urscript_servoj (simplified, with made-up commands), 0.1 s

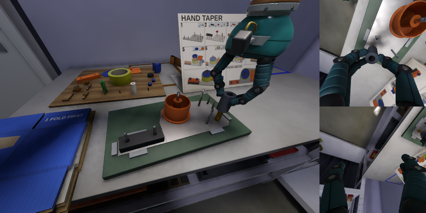R joints 96 86 -66 141 93 -91 8, 344 -250 275, 32 -12 -94, 35 94 0, 126, tips 0 -75 146, 12 74 147, -12 74 147. L joints 83 26 -67 84 -100 92 138, 456 -7 110, -2 -1 -100, 41 91 -2, 20, tips 0 19 145, 12 -19 147, -12 -17 147. Torso joints 487. Base. Head 28 40. Camera 183 40 254, 68 36 -64, 47 -88 0
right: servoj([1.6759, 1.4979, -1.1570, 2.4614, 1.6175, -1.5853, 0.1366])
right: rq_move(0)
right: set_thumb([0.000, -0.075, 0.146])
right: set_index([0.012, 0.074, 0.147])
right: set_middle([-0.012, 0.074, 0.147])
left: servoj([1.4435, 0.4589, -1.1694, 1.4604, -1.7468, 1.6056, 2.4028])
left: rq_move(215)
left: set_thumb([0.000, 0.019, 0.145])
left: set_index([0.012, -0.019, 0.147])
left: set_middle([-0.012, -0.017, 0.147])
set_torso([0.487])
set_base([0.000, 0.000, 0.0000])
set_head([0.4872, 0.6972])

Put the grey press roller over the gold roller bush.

left: servoj([1.4160, 0.4475, -1.1908, 1.4431, -1.7736, 1.5743, 2.3911])
left: rq_move(244)
left: set_thumb([0.000, 0.005, 0.140])
left: set_index([0.012, -0.008, 0.143])
left: set_middle([-0.012, -0.006, 0.143])
set_base([0.000, 0.000, -0.0001])
set_head([0.4872, 0.6956])
